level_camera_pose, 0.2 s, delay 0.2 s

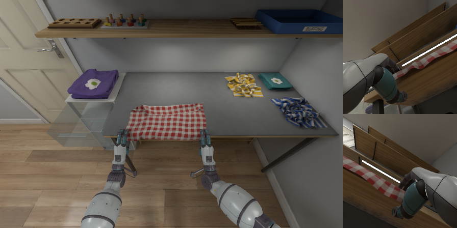R 187 717 446, -5 7 100, 0 -100 7, 64, tips 21 16 153, 30 100 155, 6 100 155. L -276 722 453, 6 8 99, 0 100 -8, 57, tips 22 -20 153, 30 -97 155, 6 -97 154. Base. Head 0 49. Camera 1495, 0 75 66, 100 0 0
R547679361495507600500400507064t500500500i500500500m500500500 L431681363506508599500600492057t500500500i500500500m500500500 B500500500 E500500

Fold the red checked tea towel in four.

R547679363495507600500400507064 L431681361506508599500600492054i499504499m500502499 E499500
